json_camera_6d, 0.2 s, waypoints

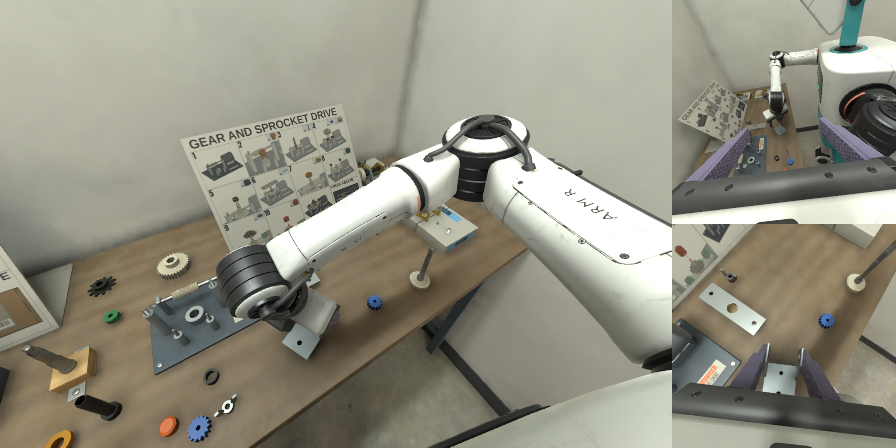R -33 169 491, 21 42 88, 85 36 -38, 58. L -313 97 64, 76 1 65, 51 60 -61, 128. Base. Head -17 43. Camera 1359, 0 -73 -69
{"right": {"position": [-0.033, 0.169, 0.491], "rotation": [0.473, -0.834, 0.283, 0.855, 0.356, -0.377], "gripper": 0.058}, "left": {"position": [-0.313, 0.097, 0.064], "rotation": [0.397, -0.800, -0.450, 0.515, 0.600, -0.612], "gripper": 0.128}, "base": [0.000, 0.000, 0.000], "head": [-0.302, 0.757]}

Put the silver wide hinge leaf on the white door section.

{"right": {"position": [-0.026, 0.136, 0.470], "rotation": [0.452, -0.840, 0.299, 0.868, 0.338, -0.364], "gripper": 0.048}, "left": {"position": [-0.312, 0.097, 0.064], "rotation": [0.397, -0.800, -0.451, 0.515, 0.600, -0.612], "gripper": 0.128}, "base": [0.000, 0.000, 0.000], "head": [-0.301, 0.758]}
